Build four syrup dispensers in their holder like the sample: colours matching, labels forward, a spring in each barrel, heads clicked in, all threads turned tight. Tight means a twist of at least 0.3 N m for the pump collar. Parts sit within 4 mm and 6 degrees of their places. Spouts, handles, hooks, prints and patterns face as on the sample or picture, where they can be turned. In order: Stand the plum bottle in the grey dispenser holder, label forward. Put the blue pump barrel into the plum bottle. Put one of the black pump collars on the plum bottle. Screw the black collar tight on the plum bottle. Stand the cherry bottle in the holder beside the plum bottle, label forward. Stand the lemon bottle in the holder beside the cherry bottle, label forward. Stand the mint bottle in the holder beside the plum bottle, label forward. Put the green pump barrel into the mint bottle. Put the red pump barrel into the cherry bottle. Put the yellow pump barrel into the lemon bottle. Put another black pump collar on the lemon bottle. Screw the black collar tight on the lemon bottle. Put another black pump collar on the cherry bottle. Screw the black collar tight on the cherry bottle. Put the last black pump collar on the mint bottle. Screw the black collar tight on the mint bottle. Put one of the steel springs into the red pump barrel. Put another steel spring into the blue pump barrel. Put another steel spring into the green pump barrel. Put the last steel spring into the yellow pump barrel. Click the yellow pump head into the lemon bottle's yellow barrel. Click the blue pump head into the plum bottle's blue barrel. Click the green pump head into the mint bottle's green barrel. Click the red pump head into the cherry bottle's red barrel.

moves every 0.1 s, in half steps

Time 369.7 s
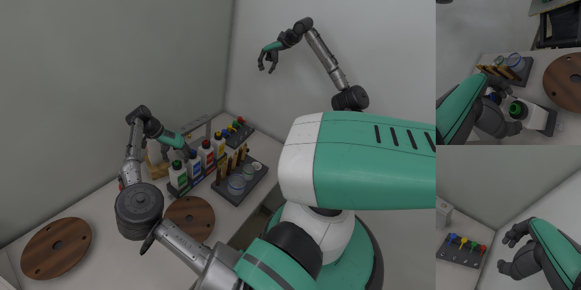C544 R560599478500600501434500575028t515525624i524567626m507568625r490540566l478539559e628597414 L467651381501600501401501489053t516487625i524419626m507419626r490461564l478461558e464607303

R493600506498534500500t500503500m500497500 L490422469500486500500e489460457
R493604504500536500500t500499500i500498500 L478422443500476500500r500499501e476458425
R490606502500536500500t500507499i499496499m499495499r500500499 L470428424500468500500r500499501l501500501
R490606502500538500500t500502500i500500499m500499500r499500500 L468434417500466498500
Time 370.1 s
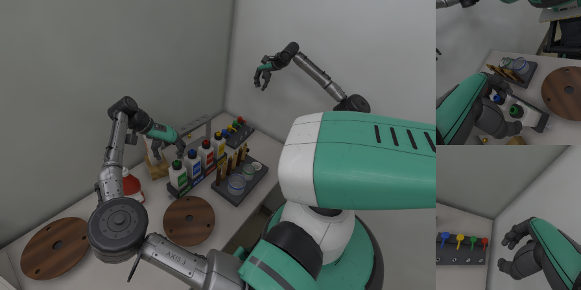C544 R559621479500600500456500590021t515528624i523564625m506565625r490540566l478539559e634606414 L463635369500600501404501471053t516487625i524419626m507419626r490460566l479461559e460599290

R491606504500538500500t500505499i500499499m500498499e510520498 L468436415500464498500
R493606506500538500500t500499500i500502500m500502500r500500501e504516501 L468436417498464498500
R493604506500536500500m500501500e496512503 L470434416498464500500
R493608506500536500500e488510509 L468436417498464500500
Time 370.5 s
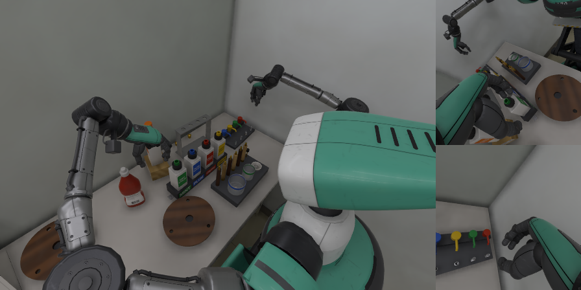C544 R557644480500600500482500598022t515528624i523565625m506566625r490540566l478539559e635610414 L456621351500600501416501446053t516487625i524419626m507419626r490460566l479461560e457595268

R491606506500538500500e482506510 L468436417500464500500
R491606504500538500500e474502514 L468436417500464498500
R491606504502536500500e468502515 L468438415500464498500
R493604506502534502500e462508514 L468436417498464500500
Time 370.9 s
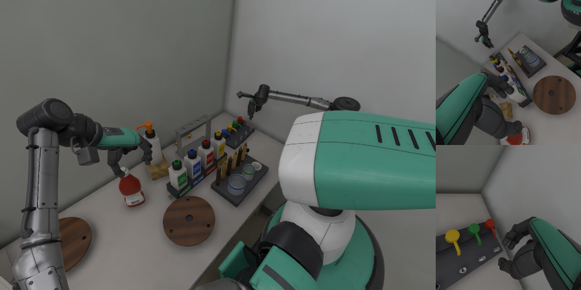C544 R555667481500600500509500600022t515528624i523565625m506566625r490540566l478539559e630610417 L449608333501600502433502426053t516487625i524419626m507419626r490460566l479461560e460594251

R495602503500526500500e466518513 L468436417498464500500
R496594503500518500500e470520512 L468436417498466500500
R498572502500510502500e477514509 L471438420500466500500
R500548500 L472444426500468500500
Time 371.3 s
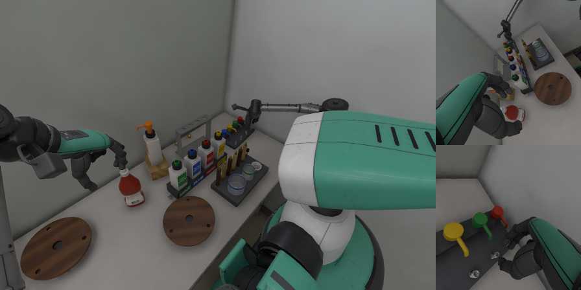C544 R554685482499600500521501598022t515528624i523565625m506566625r490540566l478539559e623614419 L442595317501600502454502411053t516487625i524419626m507419626r490460566l479461560e464594240

R500520500 L480456443498476500500
R500506498 L486472462498484500500
R500500500 L492486483
hold
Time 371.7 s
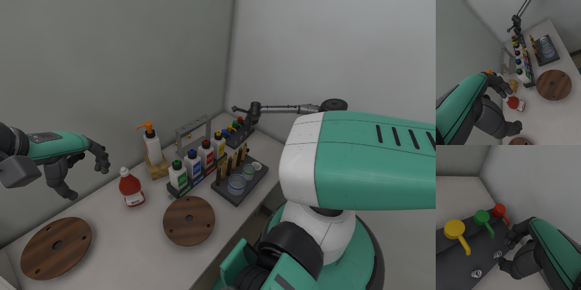C544 R554687482499600500520500598022t515528624i523565625m506566625r490540566l478539559e623614420 L439590309500600501463501407053t516487625i524419626m507419626r490460566l479461560e465593237

hold
hold
hold
hold
R500506500500502498500
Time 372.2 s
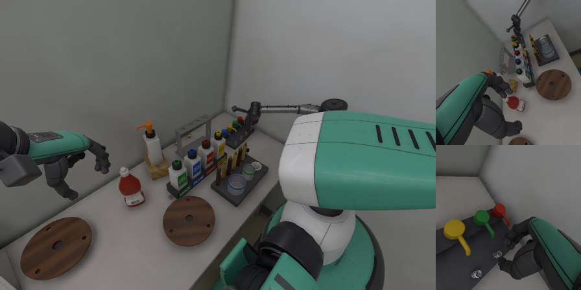C544 R554687482499600500521500598022t515528624i523565625m506566625r490540566l478539559e623614420 L439590310500600501463501407053t516487625i524419626m507419626r490460566l479461560e465593237

R500514502
R500524502
R500530502502500500500
R502528500 L502498498
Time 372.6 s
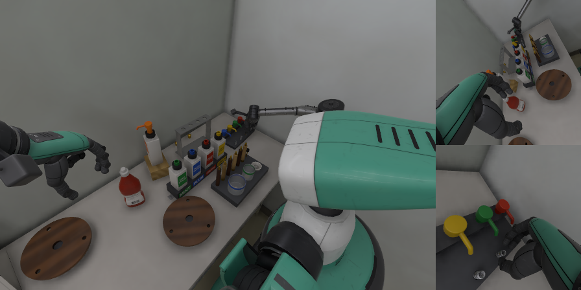C544 R554692482500600500521500598022t515528624i523565625m506566625r490540566l478539559e621615420 L439590310500600501463501407053t516487625i524419626m507419626r490460566l479461560e465593237

R500518500
R500510500
L500500500
hold
hold
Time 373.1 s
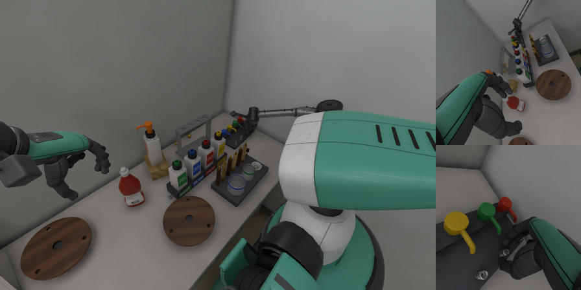C544 R554694482500600500521500598022t515528624i523565625m506566625r490540566l478539559e620616420 L439590309500600501463501407053t516487625i524419626m507419626r490460566l479461560e465593237

Rt500501500i500499500m500498500
Rt500504500i500497500m500496500
Rm500496500
Ri500497500m500496500
Rt500503500i500497500m500496500
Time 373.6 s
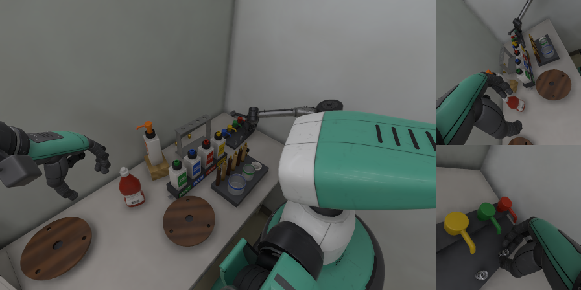C544 R554694482500600500521500598015t515532624i523562625m506561625r490540566l478539559e620616420 L439590309500600501463501407053t516487625i524419626m507419626r490460566l479461560e465593237

Ri500497500m500496500
Rt499503500i500497500m500496500
Rt499503500i500496500m500495500
Rm500495500
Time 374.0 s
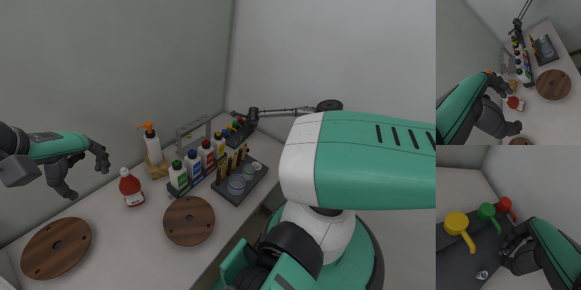C544 R554694482500600500521500598008t515534624i523558625m506556625r490540566l478539559e620616420 L439590309500600501463501407053t516487625i524419626m507419626r490460566l479461560e465593237

Rt500498500i500496500m500501500
Ri500496500
Rt500499500i500496500m500501499
Ri500495500
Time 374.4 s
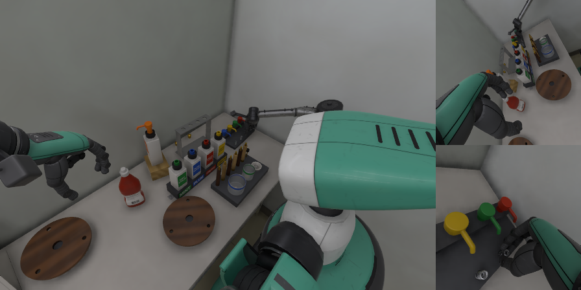C544 R554694482500600500521500598008t515533624i523554625m506557625r490540566l478539559e620616420 L439590309500600501463501407053t516487625i524419626m507419626r490460566l479461560e465593237

Rt500504499i500500499m500498499r500500499
R502496500t501505499i500500499r500500497l501500498
R502484500i500500499m500497500
R500468498r500500497l500500497
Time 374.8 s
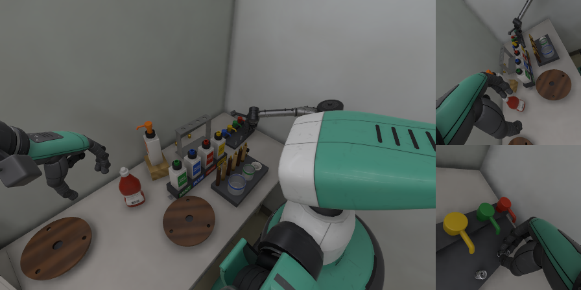C544 R554693482500600500521500598005t515534624i524553625m506556625r490540564l479539558e621616420 L439590310500600501463501407053t516487625i524419626m507419626r490460566l479461560e465593237

R497444496500498500500t500503499
R492424491500496500500r500501498l500501498
R481414477500490500500e515478495
R468412462500484500500e509476496
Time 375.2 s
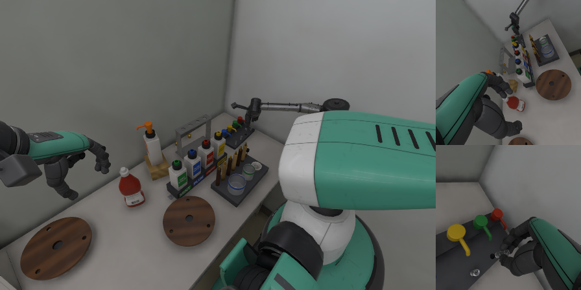C544 R552679480500600501518499598005t516534624i524553625m507556626r490540562l479540555e624613419 L440590310500600501463501407053t516487625i524419626m507419626r490460566l479461560e465593237

R456422446500476500500t499504499m499497498r500501499e507480496
R448432435500472500500i499498500r500501498l500500499
R443438432500470500500
R441440433498470498500l500500499
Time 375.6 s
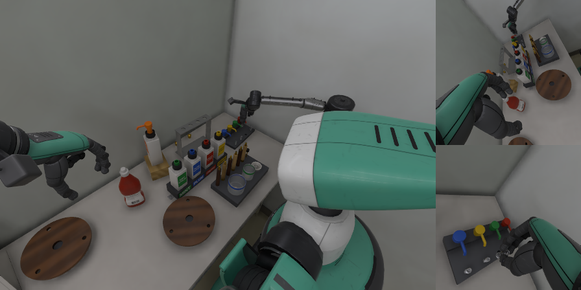C544 R542663467500600502499498600004t515534624i523553625m506555625r490541560l478541554e625609418 L440590309500600501463501407053t516487625i524419626m507419626r490460566l479461560e465593237

R441438431498470498500
R443440430498470500500
R443440432500470500500e480470500
R443440432500470500500
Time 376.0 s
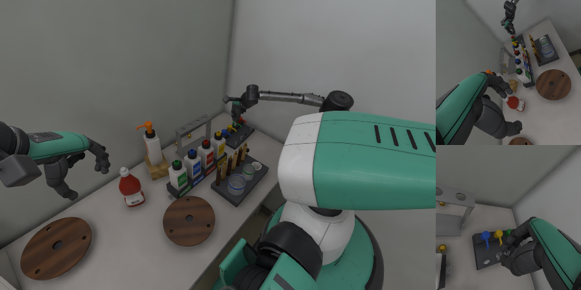C544 R531652454500600501479499598004t515534624i523552625m506555625r490541560l478541554e620605419 L439590310500600501463501407053t516487625i524419626m507419626r490460566l479461560e465593237

R440440429500468500500
R440446427498468500500
R438456425498468500500e463472499
R435470422498466500500e459472498
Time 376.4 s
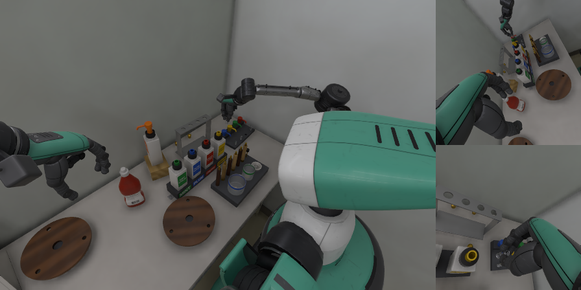C544 R516639437500600501455499589004t515534624i523552625m506555625r490541560l478541554e613598419 L439590309500600501463501407053t516487625i524419626m507419626r490460566l479461560e465593237

R432484420500464502500e454476497
R432494418500464502500e453482498
R435500422498466500500e451488498
R440506429498468500500e453492498
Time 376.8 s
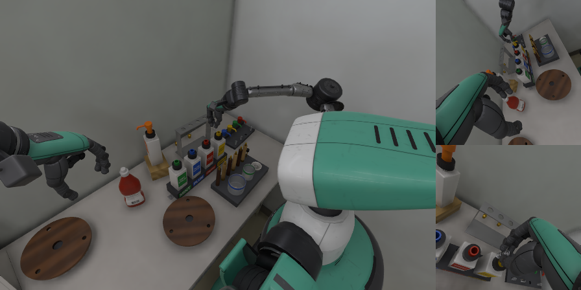C544 R501637420500600501433499575004t515534624i523552625m506555625r490541560l478541554e602594419 L439590309500600501463501407053t516487625i524419626m507419626r490460566l479461560e465594237

R462520453498478500500
R481526477500490502500
R494518493
hold
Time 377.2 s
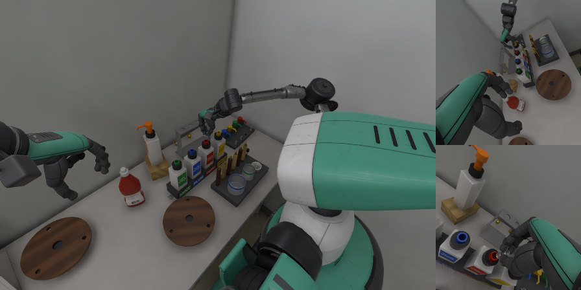C544 R496642414500600501426499567004t515534624i523552625m506555625r490541560l478541554e597595419 L439590309500600501463501407053t516487625i524419626m507419626r490460566l479461560e465594237

hold
hold
R500508500498500502500
R498516502
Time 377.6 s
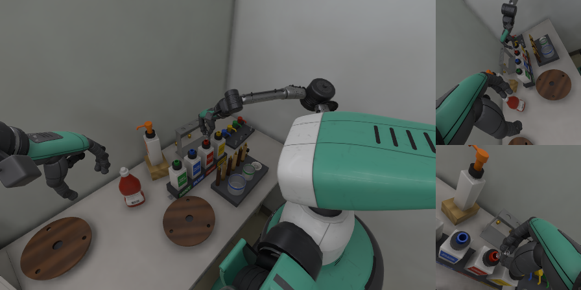C544 R496643414499600501426498567004t515534624i523552625m506555625r490541560l478541554e598595419 L439590309500600501463501407053t516487625i524419626m507419626r490460566l479461560e465594237

R498520502498500502500
R500518500
R502520500t498504499i500500499m500497498r500500499
R500522500
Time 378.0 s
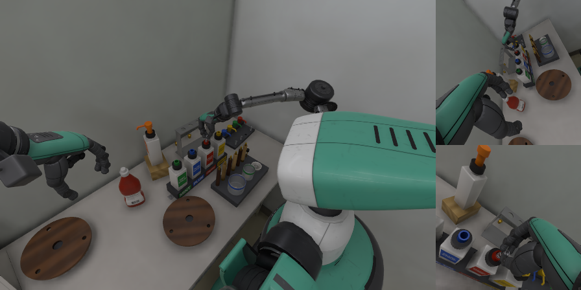C544 R495647414498600500426498567004t514534624i523553625m506555625r490541559l478541554e598597420 L439590309500600501463501407053t516487625i524419626m507419626r490460566l479461560e465594237

R500526500
R500524500
R502514500t500503500i500500501m500497500r500500501
hold
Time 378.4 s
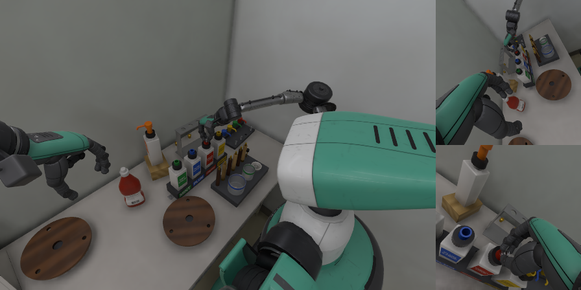C544 R495651414498600500426498567005t514534624i523553625m506556625r490541559l478541554e598599420 L439590310500600501463501407053t516487625i524419626m507419626r490460566l479461560e465594237

Ri500499500m500497499l501500501
Rt500503499
hold
Rm500498499
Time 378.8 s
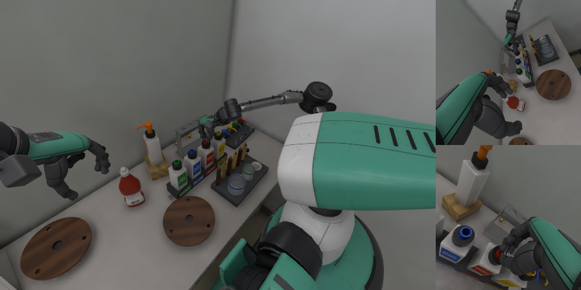C544 R495651414498600500426498567005t514534624i523553625m506555625r490541560l479541555e598599420 L439590309500600501463501407053t516487625i524419626m507419626r490460566l479461560e465594237

Rt500501500m500499500
Rt500499500i500501500m500501500
Rt500498500i500502500m500501500
Rt500498500i500503500m500502500
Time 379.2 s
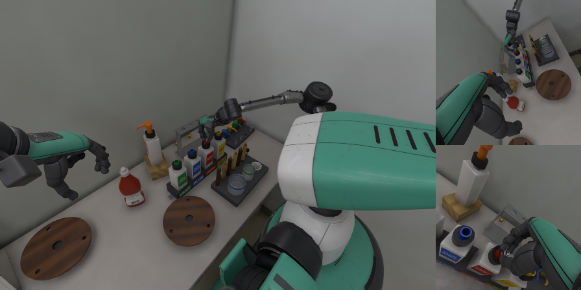C544 R495651414498600500426498567008t514533624i523554625m506557625r490541560l479541555e598599420 L439590309500600501463501407053t516487625i524419626m507419626r490460566l479461560e465594237

Rt500497500i500503500m500503500
Rt500495500i500507500m500506500r500500501
Rt501495500i500510501m500508500r500499503l500500502
Rt501497500r500499504
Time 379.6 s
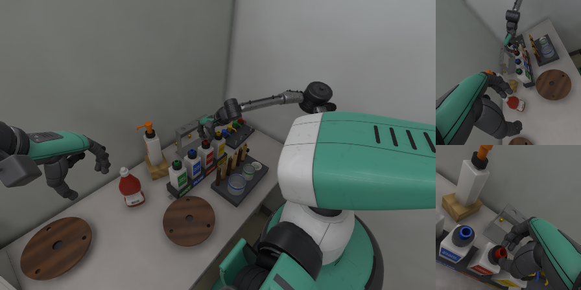C544 R496651414498600500426498567021t514528624i523563625m506564625r491541562l479540556e598599420 L439590309500600501463501407053t516487625i524419626m507419626r490460566l479461560e465594237

Rr500499503
Rr500500502l500500502
Rt500501500r500500502
hold
Rl500499501
R500498500
R500484500
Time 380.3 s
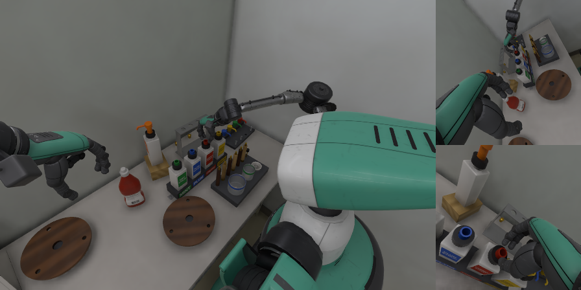C544 R495651414498600500426498567022t515528624i523565626m506566625r491540566l479540559e598599420 L439590309500600501463501407053t516487625i524419626m507419626r490460566l479461560e465594237

R503470504500502500500l500499501e503484495
R516462519500510500500e515482495
R534466538500520500500
R551478557500530500500
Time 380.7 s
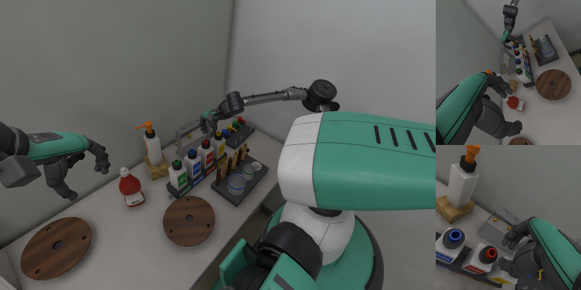C544 R499644418498600500431498573022t515528624i523565626m506566625r491540566l478539560e601596419 L439590309500600501463501407053t516487625i524419626m507419626r490460566l479461560e465594237

R557492568500534500500
R559502569500536498500
R559510569500536498500e536506499
R559520569502536498500
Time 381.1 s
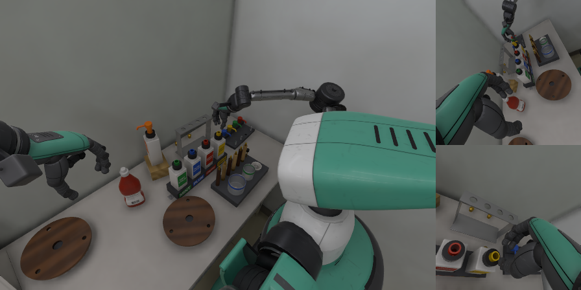C544 R511644432498600500452499588022t515528624i523565626m506566625r491540566l478539560e610598420 L440590310500600501463501407053t516487625i524419626m507419626r490460566l479461560e465594237

R559530569502536500500
R559544567500536500500
R557554566500534498500
R556560564500534498500
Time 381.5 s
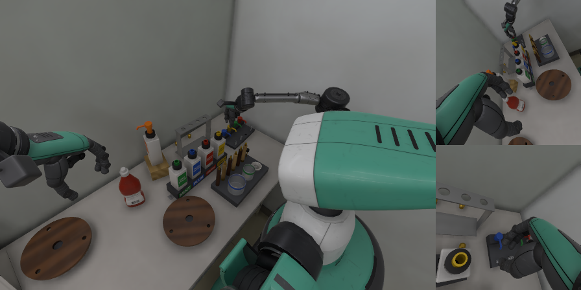C544 R524653447499600501476499597022t515528624i523565626m506566625r491540566l478539560e617604420 L439590309500600501463501407053t516487625i524419626m507419626r490460566l479461560e465593237

R556560562500534500500e518518498
R554560562502534500500
R554560564502532498500
R554562562500532498500
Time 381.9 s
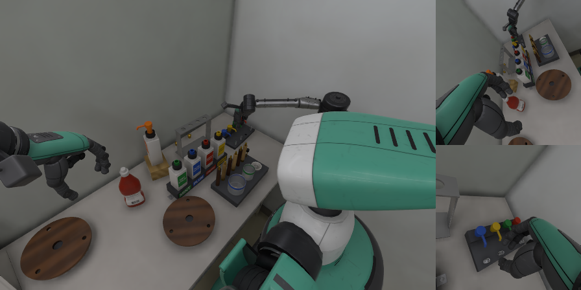C544 R536666460499600501501499600022t515528624i523565626m506566625r491540566l478539560e620608420 L439590309500600501463501407053t516487625i524419626m507419626r490460566l479461560e465594237

R551564559500532500500
R540570547500524500500
R529574533502516500500
R516562517502510500500e487512505
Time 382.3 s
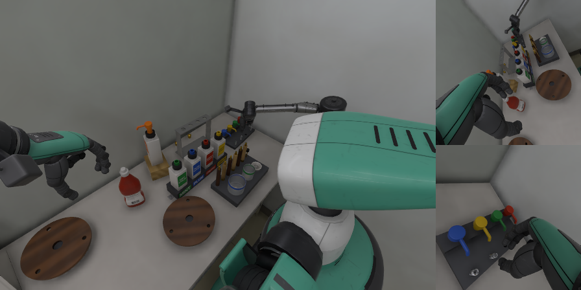C544 R545681470500600500519500598022t515528624i523565626m506566625r491540566l478539560e620613420 L440590310500600501463501407053t516487625i524419626m507419626r490460566l479461560e465594237

R506542507e490500502
R500520500e494500501
hold
hold
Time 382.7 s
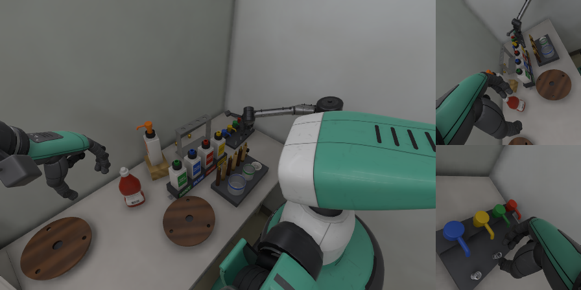C544 R545687471500600501521499598022t515528624i523565626m506566625r491540566l478539560e618613421 L439590309500600501463501407053t516487625i524419626m507419626r490460566l479461560e465594237

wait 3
R500498500
hold
hold
R500506500
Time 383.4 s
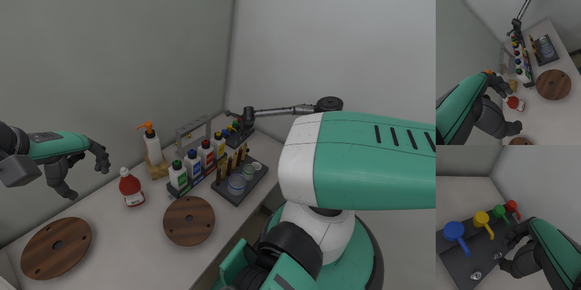C544 R545687471500600501521499598022t515528624i523565626m506566625r491540566l478539560e618613421 L439590309500600501463501407053t516487625i524419626m507419626r490460566l479461560e465594237

R500514500498500500500
R502524500
R502530500
R500528500
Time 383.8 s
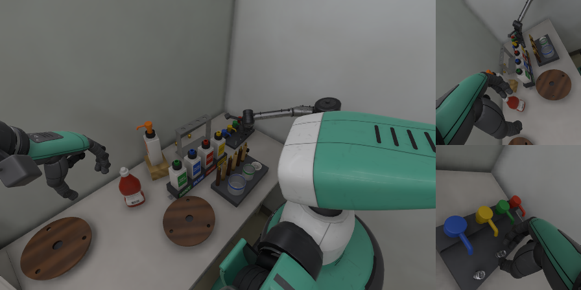C544 R545692471499600500521500598022t515528624i523565626m506566625r491540566l478539560e617614421 L439590309500600501463501407053t516487625i524419626m507419626r490460566l479461560e465594237

R500520500
R500510500
hold
R500500498
hold
Rt500503500i500496500m500497500
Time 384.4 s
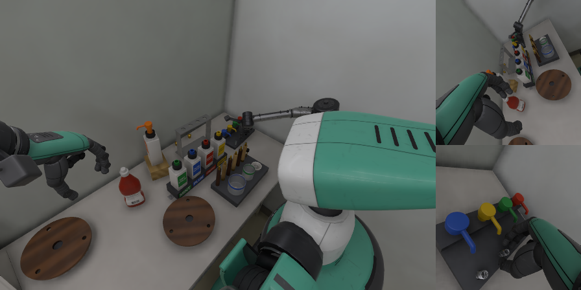C544 R545694471499600500521500598022t515528624i523565626m506566625r491540566l478539560e617615421 L439590309500600501463501407053t516487625i524419626m507419626r490460566l479461560e465594237

Rt500505500i500494500m500495500
Rt500505500i500493500m500495500
Rt500505500i500493500m500495500
Rt500505500i500493500m500495500
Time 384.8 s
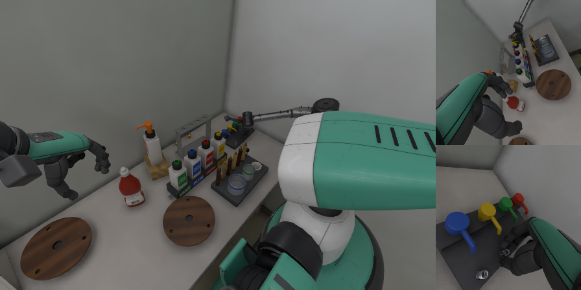C544 R545694471499600500521500598010t515534624i524558626m506560626r491540566l478539560e617615421 L439590309500600501463501407053t516487625i524419626m507419626r490460566l479461560e465594237

Rt500505500i500493500m500495500
Rt500505500i500494499m500494500
Rt500503499i500497499m500498499
Rt501507497i499497498m500498498r499500498l501501498
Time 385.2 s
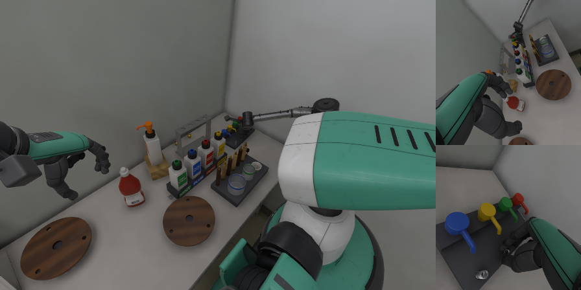C544 R545694471499600500521500598003t515536625i524552626m506557626r491540566l478539560e617615421 L439590309500600501463501407053t516487625i524419626m507419626r490460566l479461560e465594237

Rr500500497
R502498500t501508498i499496499m500495498r500500497l501500497
R500484500r500500497l500500498
R500468500t500505499i499497499l500500498
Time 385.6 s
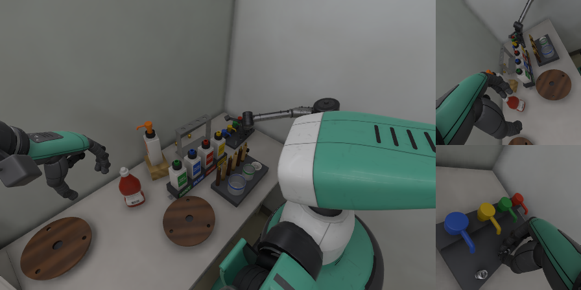C544 R545693471499600500521500598002t515537624i524552626m506557626r490540562l479539557e617615421 L439590310500600501463501407053t516487625i524419626m507419626r490460566l479461560e465594237

R498444498r500501498l500501498
R494424493500498500500m500496498
R484410481500492500500e509476496
R473410467500486500500e505468497
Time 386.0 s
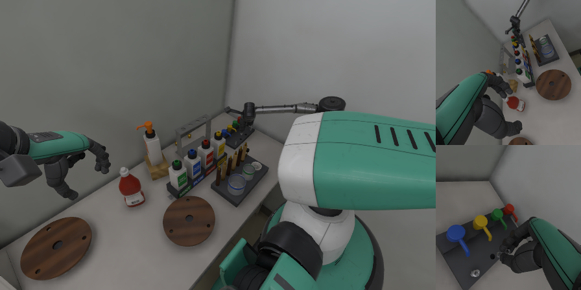C544 R544678469499600500518500598002t515537625i524552625m506557626r490541561l479540555e620612420 L440590310500600501463501407053t516487625i524419626m507419626r490460566l479461560e465594237

R460414453500482500500t500506498e497470496
R454422444500478498500t501507498m500495498
R449426439500476498500r499501499l500500499
R447428440500474500500
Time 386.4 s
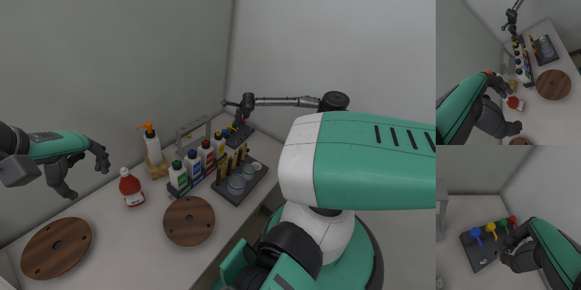C544 R534661458500600501503499600002t515537624i524552625m506557626r490541560l479540554e618606420 L439590309500600501463501407053t516487625i524419626m507419626r490460566l479461560e465594237

R447428440498474500500
R448428437498474500500
R446430438500476500500e469464496
R444434436500474500500
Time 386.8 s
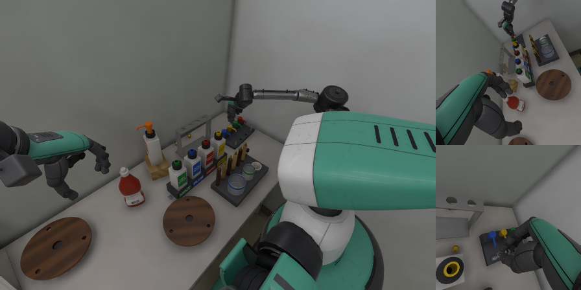C544 R523646445500600501484499599002t515537624i524552625m506557626r490542560l478540554e613600419 L439590310500600500463501407053t516487625i524419626m507419626r490460566l479461560e465594237

R441448431498472500500
R438462425498470500500
R433480422500468500500e454476495
R430492418500466500500e447476492
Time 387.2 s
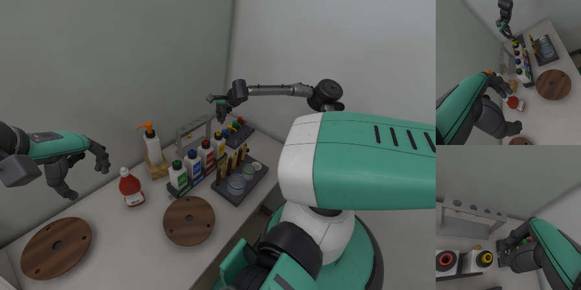C544 R509638430500600500463500593002t515537624i524552625m506557626r490542560l478540554e604594419 L440590310500600501463501407053t516487625i524419626m507419626r490460566l479461560e465594237

R430496417498466500500e447482492
R430500418498466500500e443488491
R430500420500468502500e443490489
R430500420500468502500e442492487
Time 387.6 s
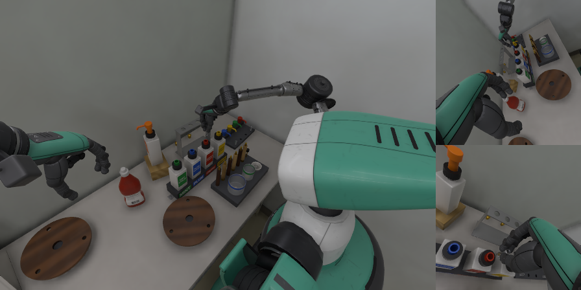C544 R496638414500600500444500583002t515537624i524552625m506557626r490542560l478540554e591591417 L439590309500600501463501407053t516487625i524419626m507419626r490460566l479461560e465593237

R435502422498468500500e439494484
R441506431498472500500e446498485
R462518453500482502500
R481526477500490502500
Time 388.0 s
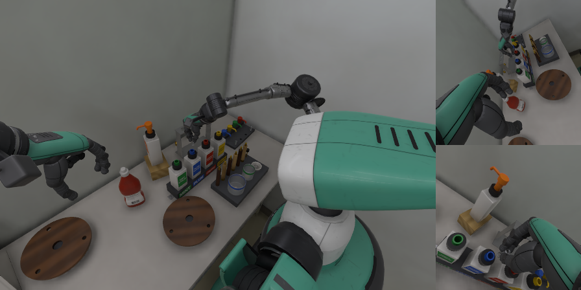C544 R482640398500600500427500568002t515537624i524552625m506557626r490542560l478540554e580590414 L439590309500600501463501407053t516487625i524419626m507419626r490460566l479461560e465593237

R495520495
R500508500
hold
hold
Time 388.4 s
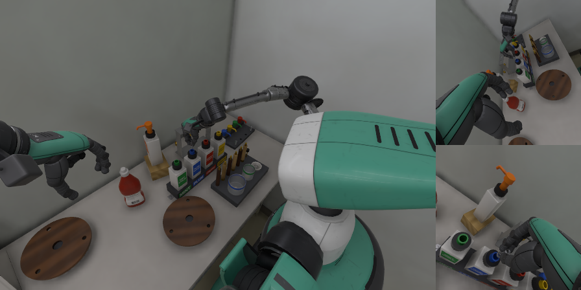C544 R481642398500600500426500567002t515537624i524552625m506557626r490542560l478540554e579592414 L439590310500600501463501407053t516487625i524419626m507419626r490460566l479461560e465593237

R502506500
R502514502500500498500
R502518502
R502518500
